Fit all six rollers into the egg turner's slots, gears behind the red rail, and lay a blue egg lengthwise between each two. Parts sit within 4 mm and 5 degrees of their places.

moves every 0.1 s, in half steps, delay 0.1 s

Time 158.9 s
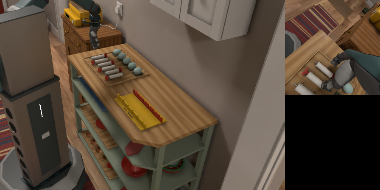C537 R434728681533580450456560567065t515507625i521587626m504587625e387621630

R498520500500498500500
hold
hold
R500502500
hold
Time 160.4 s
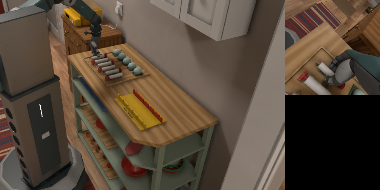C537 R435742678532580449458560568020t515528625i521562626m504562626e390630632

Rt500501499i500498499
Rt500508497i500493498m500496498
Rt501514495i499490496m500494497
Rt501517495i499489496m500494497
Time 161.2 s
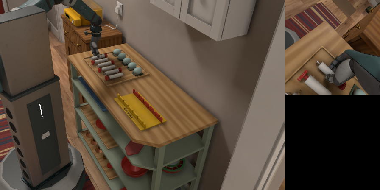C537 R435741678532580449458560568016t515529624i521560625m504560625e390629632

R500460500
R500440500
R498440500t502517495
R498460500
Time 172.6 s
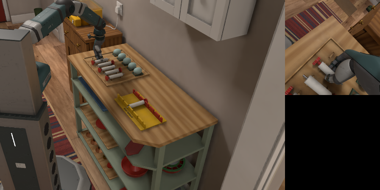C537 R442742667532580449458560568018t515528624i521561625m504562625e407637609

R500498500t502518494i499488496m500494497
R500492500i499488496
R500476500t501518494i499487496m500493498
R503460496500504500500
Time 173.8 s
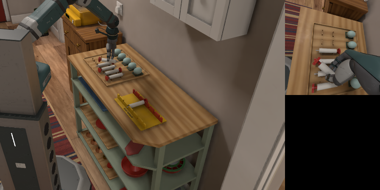C537 R462724632482580443525560576016t515529624i520560626m504561625e420613587

R565502395500576502500t501516495i500489496
R565502395500576500500
R563502394500576500500
R561502394500576500500t501515496m500495498
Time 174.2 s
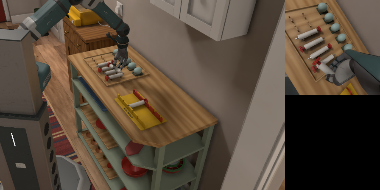C537 R475724609453580463563560549016t515529624i521560625m504560625e428610573

R559502396500574500500
R559502394500576500500
R559502392500576500500
R557502391500574500500
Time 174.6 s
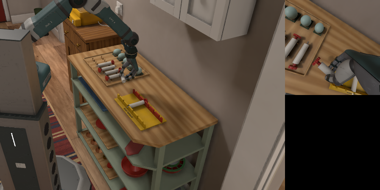C537 R489724584440580499580560501017t515528624i521560625m504560625e434608560

R557502391500574500500
R557502391500576498500
R555504391500576498500
R555506393500574500500
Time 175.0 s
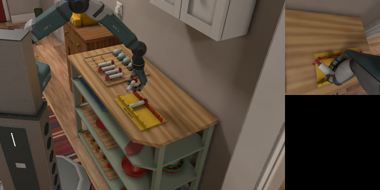C537 R501725562449580532568560457017t515528624i521560625m504560625e438610546

R552510397500570500500
R547518406500562500500
R535530429500546500500
R523538457500530498500
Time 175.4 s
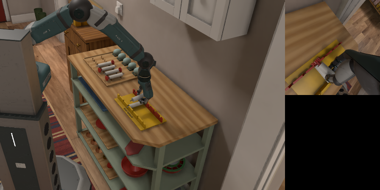C537 R511729544466580550544560434017t515528624i521560625m504560625e443615536

R511532481500514498500
R503520494
R500510500
hold
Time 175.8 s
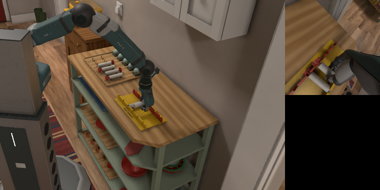C537 R512733543469580551542560432017t515528624i521560625m504560625e445618534

hold
R500502500500500500500
hold
R500510500
R498520498500500502500
R498528498
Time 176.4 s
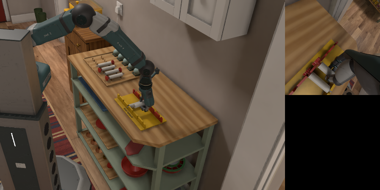C537 R512734543468580551542560432017t515528624i521560625m504560625e446619534

R500534498
R500532500
R498528500
R500518500
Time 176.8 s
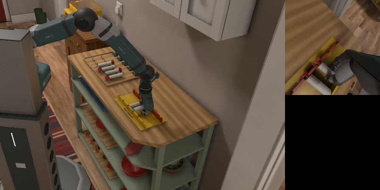C537 R512740542468580551542561432017t515528624i521560625m504560625e448623534

R500512500
hold
Rt502516496i500490497
hold
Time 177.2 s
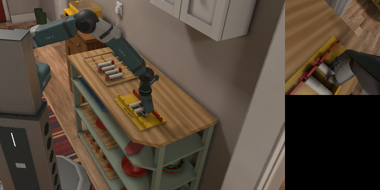C537 R512742542468580551542560432017t515528624i522559626m504560625e448624534

hold
Rt501509498i499495498m500498499
R500502500t499500500i499500500m499500500
Rt500498500i500502500m500502500
R500498498t500496500i500504500m500505500
R503486492t500491500i500513500m501512500
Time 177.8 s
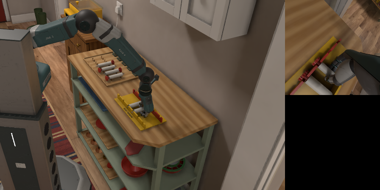C537 R512741542468580551542560432021t515525625i521562626m504562625e448624534

R508468489t500479500i500524500m500525500
R505436497500498500500t500482499i500523499
R496412514500488500500t500489499i500514499m500515500
R476426551500462500500m500505500
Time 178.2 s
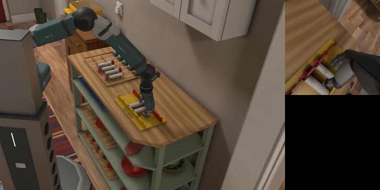C537 R512728542466580550544560434064t515507624i521586625m504586625e444616534

R456456586500438500500t500499500
R449480606500428502500
R447492607500426502500
R448498603500426500500
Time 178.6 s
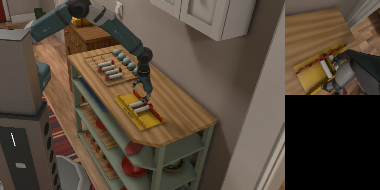C537 R503722559448580531568560458066t515506624i521587625m504587625e438609545

R448500603500424500500
R448502603500424500500
R448504601500426500500
R448502599500428500500
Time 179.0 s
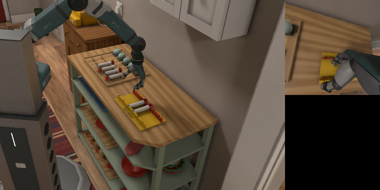C537 R491722580440580498580560502066t515506624i521587625m504587625e434608557

R446502599500426500500
R444502599500426500500
R444502599500426500500
R444502599500426500500
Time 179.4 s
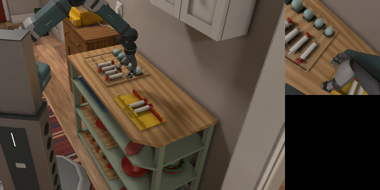C537 R478721603453580463563560549066t515506624i521587625m504587625e428608570

R443504596500426500500
R441504594500428500500
R443502596500428500500
R441502596500428500500
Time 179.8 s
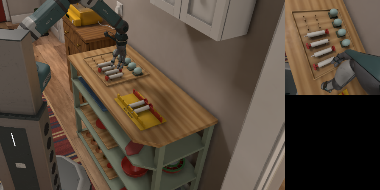C537 R468722621476580445532560573066t515506624i521587625m504587625e422611582

R441502594500428500500
R441504592500428500500
R442508590500430500500
R444512589500432500500
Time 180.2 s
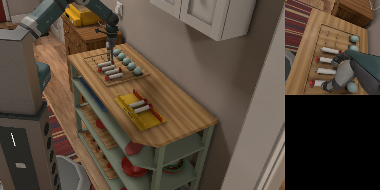C537 R457722642508580440489560579066t515506624i521587625m504587625e414616594

R449518579500438500500
R463528557502456500500
R476534535502472500500
R489530517
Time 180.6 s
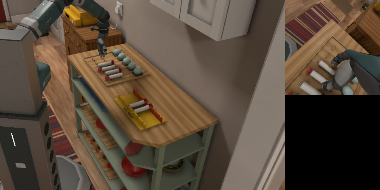C537 R448727658532580449457560567066t515506624i521587625m504587625e409623602

R497520506500496500500
R500510500
hold
hold
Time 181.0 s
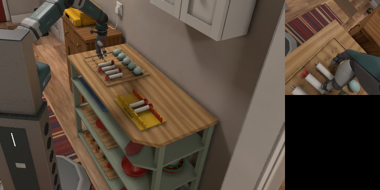C537 R447730658533580449456560566066t515506624i521587625m504587625e409625603

hold
R502522498t500513500i500487500m500488500
R503542496500502500500
R505550493t500512500i500488500m500488500
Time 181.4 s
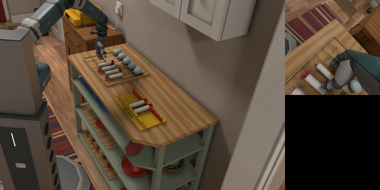C537 R448735658532580449457560567045t515516624i521576625m504577625e410627603

R508548487500502500500t500510500i500489500m500488500
R508536487t500509500i500489500m500488500
R505522491500502500500t500509500i500489500m500488500
R503510496t500510500i500495500m500494500
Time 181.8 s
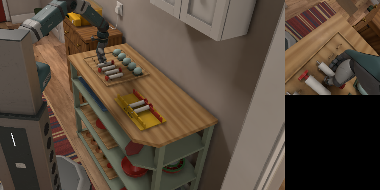C537 R449741656532580448457560567022t515527624i521563625m504563626e412631604

Rt500503500i500496500m500496500
Rt500499500i500499500
Rt501506498i500495499m500496499
Rt501515495i499491497m500495497
R500500500t502519494i499489496m500494497
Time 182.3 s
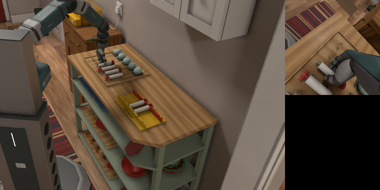C537 R449742656532580449457560567018t515528624i521561625m504561626e412631604

R500494500
R500476500t502518494i500488496m501492497
R503456494
R517436466
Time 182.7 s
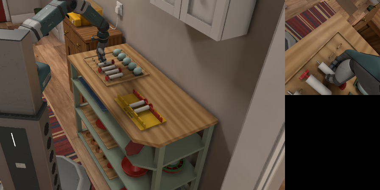C537 R449738656532580449457560567016t515530624i521561625m504561625e411627602

R534428434500498500500
R551446405500496500500
R560472386
R565490378
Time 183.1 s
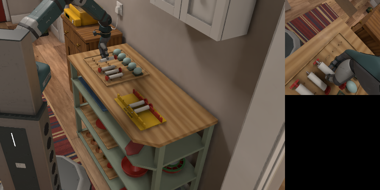C537 R459725636533580450456560567016t515530624i522560625m505561625e414612590

R566498377500498500500
R566500377
R563502378
R563502378498502502500
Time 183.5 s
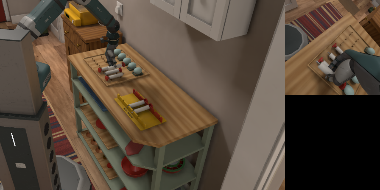C537 R472724613534580450456560567016t515530624i522560625m505561625e421606577

R565502378
R565504380500502500500
R565506382500504500500
R560510388
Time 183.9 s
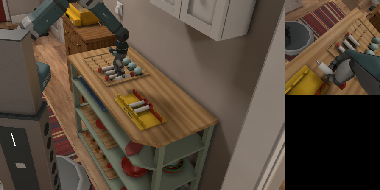C537 R487724583532580449457560567016t515530624i522560625m505561625e429605564

R554518397
R542528424
R528536452500502500500
R514532478
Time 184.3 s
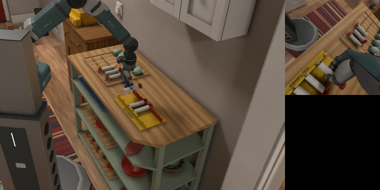C537 R496729566531580449457560568016t515530624i522560625m505561625e436609556

R503522494
R500510500
hold
hold
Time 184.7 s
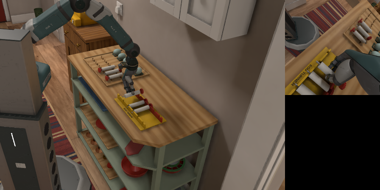C537 R496732565531580449457560568016t515530624i522560625m505561625e437611556

hold
R498510502
R497520506
R497528506
R499532504
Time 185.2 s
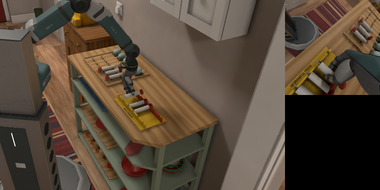C537 R496735566531580449457560568016t515530624i522560625m505561625e438612557

R500532502
R500528500
R500520500
R500510500
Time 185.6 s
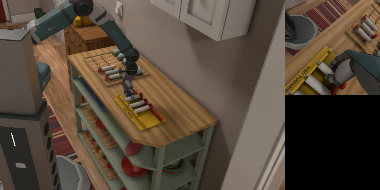C537 R496741566531580449457560568016t515530624i522560625m505561625e440616557

R500504500
hold
hold
Rt501509498i499494498m500496499
Rt500501500i500500501m500499500
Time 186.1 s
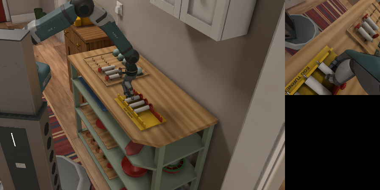C537 R496741566531580449457560568016t516529624i522560625m505561625e440616558

R500500502t500498500i500502500m500502500
R497496504t500496500i500504500m500504500
R495486507500498500500t500490499i500512499m500511499
R492470513500496500500t500479500i500524500m500521500
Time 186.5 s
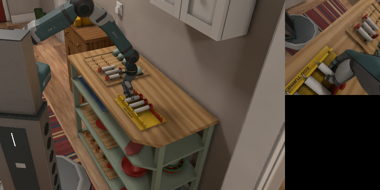C537 R496740566531580449457560568023t515526624i522563625m505564625e439615558

R487438518i500522500
R483414530500498500500m500515500
R468428562500498500500
R451460596
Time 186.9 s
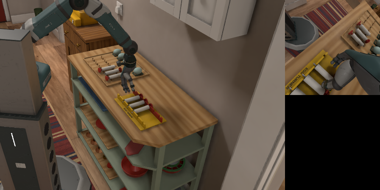C537 R493726572533580450456560567064t515507624i522587625m505585625e431605560

R442484613500498500500
R440494616
R438498616
R440502616
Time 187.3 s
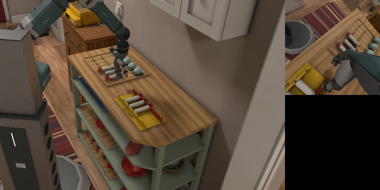C537 R480722597534580450455560566066t515506624i522587625m504587625e423604572

R442504616500498500500
R442504616
R442504615500500500500
R443508611500502500500
